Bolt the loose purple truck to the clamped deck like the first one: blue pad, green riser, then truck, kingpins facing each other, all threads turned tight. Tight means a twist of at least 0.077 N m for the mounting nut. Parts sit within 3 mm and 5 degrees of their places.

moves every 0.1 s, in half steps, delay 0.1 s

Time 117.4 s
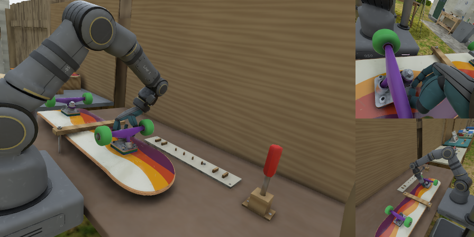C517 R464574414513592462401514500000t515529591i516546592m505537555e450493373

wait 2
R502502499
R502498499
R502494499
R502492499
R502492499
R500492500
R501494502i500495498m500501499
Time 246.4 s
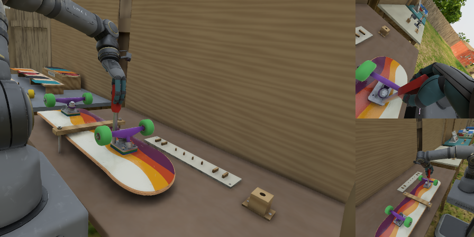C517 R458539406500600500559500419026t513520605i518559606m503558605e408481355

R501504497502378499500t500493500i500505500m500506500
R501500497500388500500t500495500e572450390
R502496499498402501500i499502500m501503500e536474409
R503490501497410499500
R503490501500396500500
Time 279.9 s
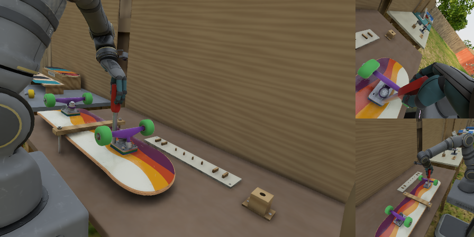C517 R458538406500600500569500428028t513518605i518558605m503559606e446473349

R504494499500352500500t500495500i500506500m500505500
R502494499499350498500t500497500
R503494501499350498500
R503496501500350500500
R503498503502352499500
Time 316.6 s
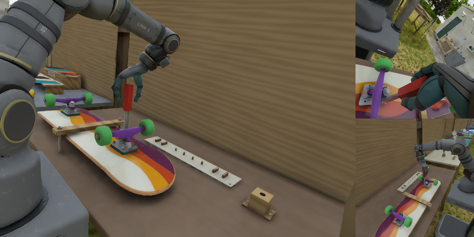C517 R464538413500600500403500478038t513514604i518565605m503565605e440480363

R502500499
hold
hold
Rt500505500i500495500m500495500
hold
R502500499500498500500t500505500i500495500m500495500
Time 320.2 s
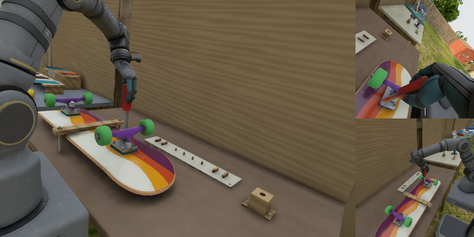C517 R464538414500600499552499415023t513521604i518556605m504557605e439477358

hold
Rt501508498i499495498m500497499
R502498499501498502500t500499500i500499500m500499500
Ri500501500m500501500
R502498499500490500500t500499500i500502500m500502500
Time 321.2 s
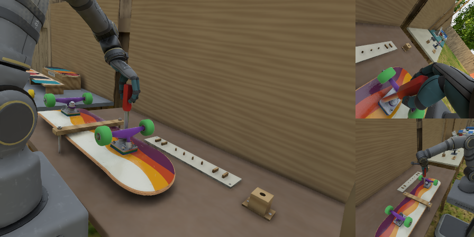C517 R464538413500600500588500452034t512516604i518563605m503563605e437473350

R504498499500354500500
R504496501500354500500
R505496502500356500500
R505496502502366499500
R505498502502378499500
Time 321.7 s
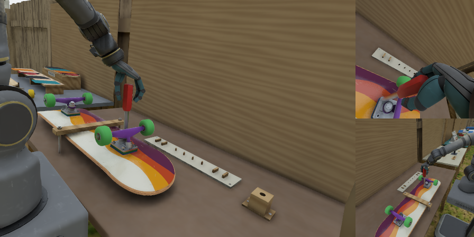C517 R464538413500600499584501554038t512514604i518565605m503565605e432467325

R503498503503390501500
R501498504502396499500
R501498504502398499500
R501496502502398499500
R501496502500394500500
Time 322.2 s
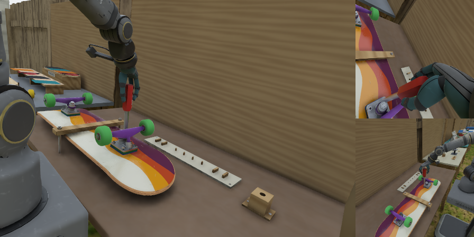C517 R464538414500600499520501598038t512514604i518565605m503565605e435467317

R501498502500386500500
R501500502503374501500
R502502499503362501500
R502502499504356501500e484532660
R503502497503354501500
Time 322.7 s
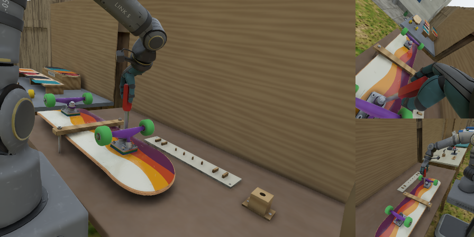C517 R464538413501600499436501577038t512514604i518565605m503565605e437468333

R501502497501352502500
R501502497499360503500
R502502499499402503500
R502500499499448503500
hold
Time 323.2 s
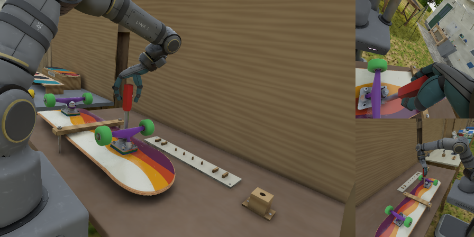C517 R464538414500600500400500494038t512514604i518565605m503565605e439478360

hold
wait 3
Rt500506500i500495500m500495500
hold
R501498497500498500500i500495500m500495500
Rt500504500i500495500m500495500
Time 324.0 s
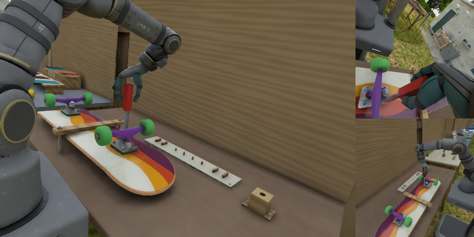C517 R464538413500600500401500490031t513518604i518561605m503561605e439479361

Rt500504500i500495500m500495500
R502500499500506500500t500501500
R501502497500546500500t501505499i500497499m500499499e490484476
R501502497500592500500t501512497i499494498m500498499
R501502497500628500500t502517495i499491497m500496498
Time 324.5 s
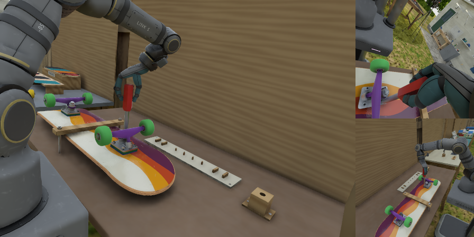C517 R464538413500600500400500496025t513519605i518557605m503557605e439478360

R502500499500642500500
R503498501501646502500t502516496i500490497m500494498
R501496504501646502500
R503496501500638500500
R501496502502628499500
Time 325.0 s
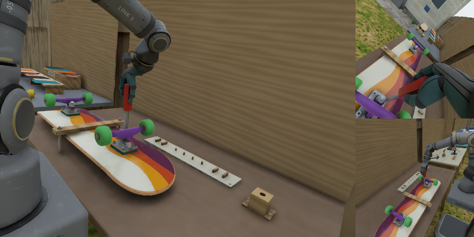C517 R464538413500600499442501582023t512521604i518556605m503557605e437468335

R503496501504616499500
R503498503503606497500
R505498502503600497500
R505498502502600499500
R504498501502604499500
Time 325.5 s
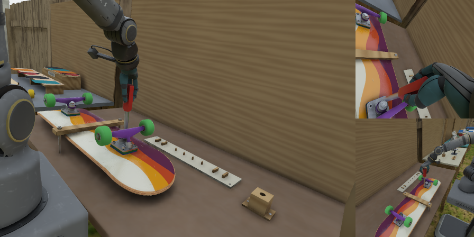C517 R464538413500600499524501597023t512521604i518556605m503557605e436468317

R504498499502612499500
R502498499502624499500
R500498500502636499500
R500498500502644499500
R500500500501646497500
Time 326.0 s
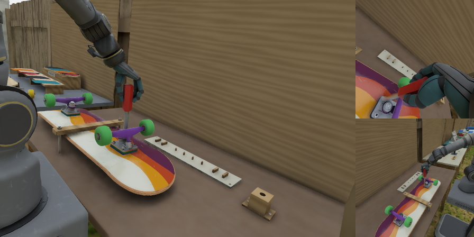C517 R464538413499600499588501547023t512521604i518556605m503557605e432467325

R500500500499648498500
R500500500499648498500
R500500500500648500500
R502498499500638500500e520548601
R504498499498598501500
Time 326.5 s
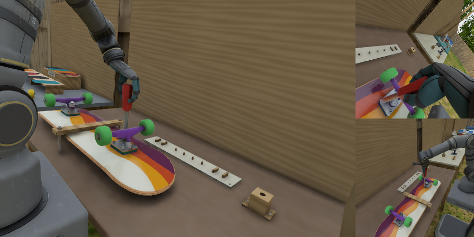C517 R464538413500600500583500444023t512521604i518556605m503557605e438472349

hold
R501498497
R501498497500504500500
hold
hold
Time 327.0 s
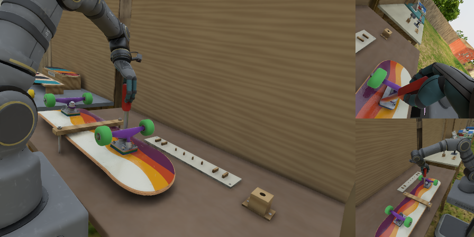C517 R464538413500600500552500414023t512521604i518556605m503557605e439477358

hold
R502498499500498500500t501508498i499495499m500497499
Rt500501500i500499500m500499500
Rt500499500i500501500m500501500
R501498497500490500500t500499500i500502500m500502500
R501500497500452500500t500498500i500502500m500503500
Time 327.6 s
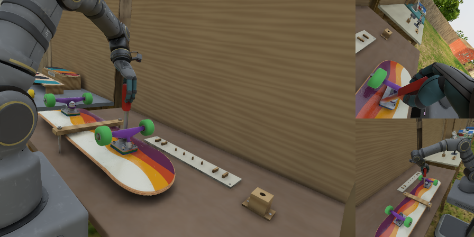C517 R464538413500600500552500415026t512519604i518558605m503558605e439477358

R501500497500408500500t500498500i500503500m500503500
R499498498500374500500t500494500i500506500m500505500
R501498497500360500500
R501498497500356500500t501497500
R504496499500354500500
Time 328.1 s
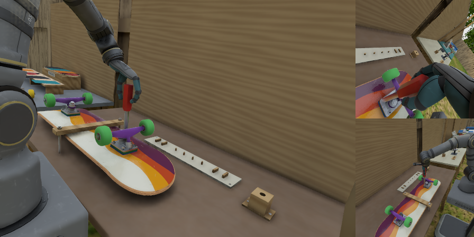C517 R464538413500600500596500472037t512514604i518564605m503564605e436471345

R504496501500354500500
R504496501500356500500
R505496502502366499500m500501500
R505498502502378499500
R503498503504388499500
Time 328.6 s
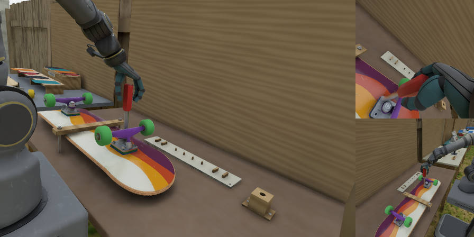C517 R464538413500600499573501569038t513514604i518565605m503565605e431467322

R501498502502396499500
R501496502502398499500
R501496502500398500500
R501498504500394500500
R501498504501386502500
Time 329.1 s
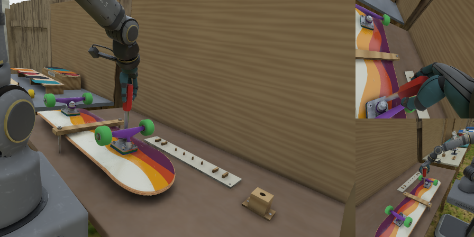C517 R464538413500600499505501600039t513514604i518565605m503565605e437468318

R501500502503374501500
R502502499504364501500
R501502497504356501500e483532658
R503502497503354501500
R502502499501352502500
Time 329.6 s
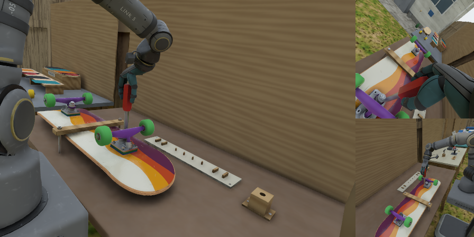C517 R464538413501600500422501562039t513514604i518565605m503565605e436469340

R502500499499362503500
R502500499499402503500
R501500497499448503500
hold
hold
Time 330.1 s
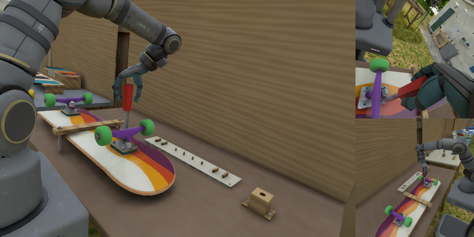C517 R464538413500600500400500491039t513514604i518565605m503565605e439479361

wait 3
R502498499500498500500t500503500i500497500m500497500
Rt500505500i500495500m500495500
R502500499500496500500t500505500m500495500
R502500499500494500500t500504500i500495500m500495500
Rt500504500i500495500m500495500
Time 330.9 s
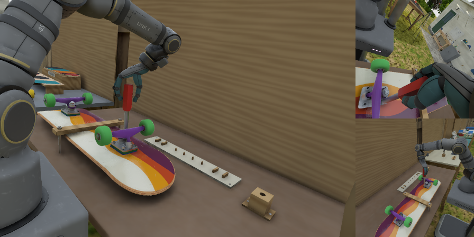C517 R464538413500600500401500489030t513518604i518561605m503561605e439479361

R502498499500502500500t500504500m500496500
R502500499500544500500t500501500i500499500m501500500e488482477
R501502497500592500500t500507498i500497499m501499499
R501502497502630499500t501513497i499493498m500496499
R499500498502644499500t502516496i499490497m500494498
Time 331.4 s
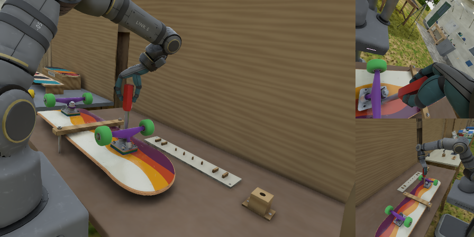C517 R464538413500600500400500509025t513520605i518557605m504558605e438477358

R501496502500646500500
R501496504501644502500t502515496i500489497m500493498
R503496503501638502500
R503496501502628499500
R503496503504618499500
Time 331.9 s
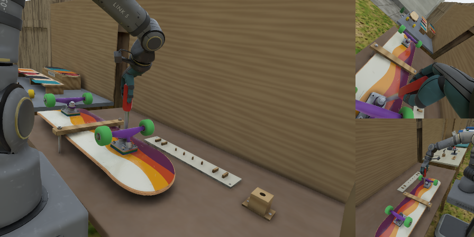C517 R464538413500600499458501591023t513521604i518556605m503557605e438467329

R505496502504608499500
R505496502504602499500
R504498501502602499500
R504496501502606499500
R504498501500612500500
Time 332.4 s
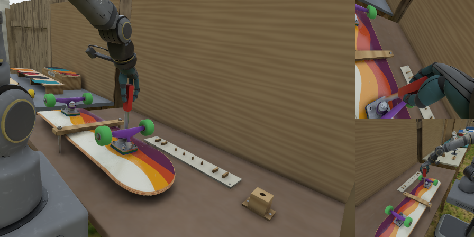C517 R464538413500600499537500593023t513521604i518556605m503557605e435467317

R502498499500624500500
R500498500501636497500
R498498501501644497500
R498498501501646497500
R500500500502648499500
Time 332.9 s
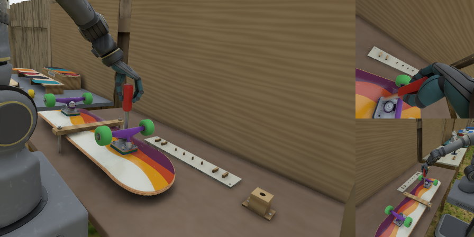C517 R464538413500600499596501528023t513521604i518556605m503557605e433467329

R500500500499648498500
R502500499500648500500e520546618
R502498499498640501500
R502498499497598499500
R502498499497552499500
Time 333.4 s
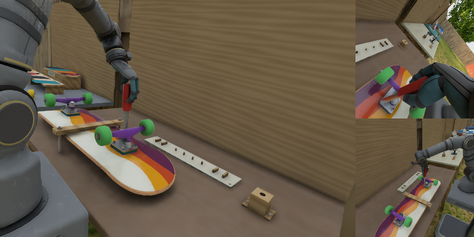C517 R464538413499600500570501428023t513521604i518556605m503557605e438474354

hold
hold
hold
Rt502512497i499493498m500495498
R501498497500498500500t501504499i500498499m500498499
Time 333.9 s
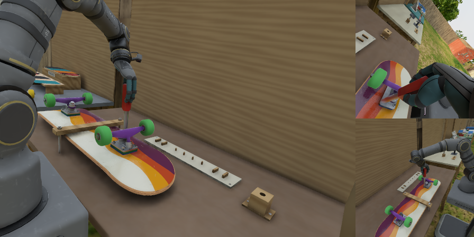C517 R464538413500600499551499414023t513521604i518556605m503557605e439477358

Rt500499500i500501500m500501500
R501498497500490500500i500501500m500502500
R502498499500452500500t500498500i500502500m500502500
R502498499501406502500t500498500i500502500m500502500
R501498497501372502500t500495500i500505500m500506500
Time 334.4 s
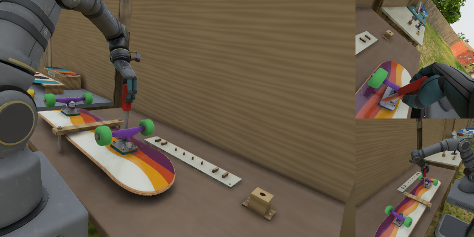C517 R464538413500600499558499419027t513519605i518558605m503559605e438476357

R501498496500358500500t500495500i500506500
R501498497502354499500
R502498499500354500500
R504496501500354500500
R507496502500356500500
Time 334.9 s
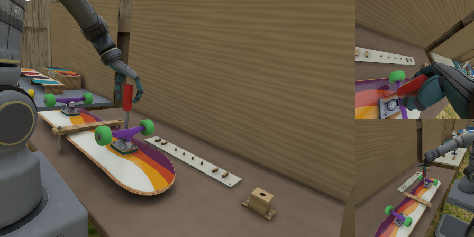C517 R464538413500600500600501505038t513514604i518564605m503565605e434468334

R505496502502366499500
R505498502502376499500
R501498502502388499500
R501498502502396499500
R501496504502400499500
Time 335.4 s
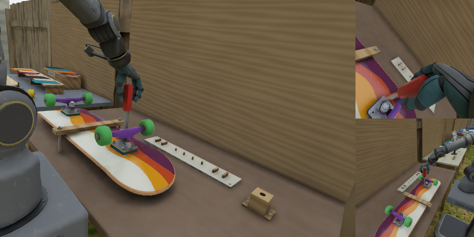C517 R464538413500600499552501585039t513514604i518565605m503565605e433467318

R501496504502398499500
R501496504500392500500
R501498502501384502500
R502500499503372501500
R502502499504362501500
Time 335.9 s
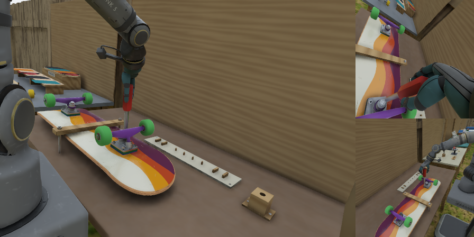C517 R464538413500600498479502598039t513514604i518565605m503565605e438467323

R502502499504354501500e482534663
R501502497503352501500
R501502497501352502500
R501502497499360503500
R504502499499402503500
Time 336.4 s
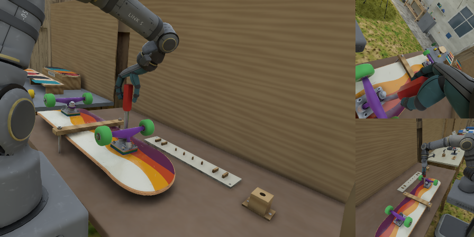C517 R464538413501600501405501531039t513514604i518565605m503565605e437474353

R502500499499448503500
hold
hold
hold
hold
